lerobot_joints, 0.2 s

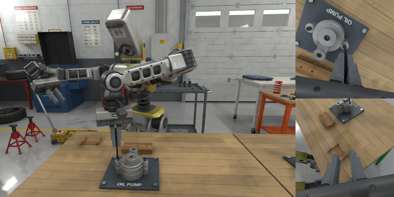R joints 86 54 -74 94 -53 70 -53, 470 -131 212, 0 77 -64, 100 0 0, 21. L joints 112 36 -119 78 -69 79 75, 529 238 122, 0 0 -100, 65 -76 0, 5. Torso joints 341. Base. Camera 911 562 404, -85 -45 -26, -47 88 -1
{"right_j1.pos": 85.6, "right_j2.pos": 54.5, "right_j3.pos": -74.3, "right_j4.pos": 94.3, "right_j5.pos": -52.8, "right_j6.pos": 70.1, "right_j7.pos": -53.3, "right_grip.pos": 19, "left_j1.pos": 111.8, "left_j2.pos": 36.5, "left_j3.pos": -119.1, "left_j4.pos": 77.9, "left_j5.pos": -69.2, "left_j6.pos": 79.1, "left_j7.pos": 75.2, "left_grip.pos": 4, "t1.pos": 341.3, "forward.pos": 0.0, "left.pos": 0.0, "turn_left.pos": 0.0}

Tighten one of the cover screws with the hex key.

{"right_j1.pos": 85.7, "right_j2.pos": 54.5, "right_j3.pos": -74.2, "right_j4.pos": 94.2, "right_j5.pos": -52.8, "right_j6.pos": 70.2, "right_j7.pos": -53.2, "right_grip.pos": 19, "left_j1.pos": 114.0, "left_j2.pos": 35.2, "left_j3.pos": -122.9, "left_j4.pos": 77.4, "left_j5.pos": -66.4, "left_j6.pos": 77.3, "left_j7.pos": 100.7, "left_grip.pos": 4, "t1.pos": 339.8, "forward.pos": 0.0, "left.pos": 0.0, "turn_left.pos": 0.0}
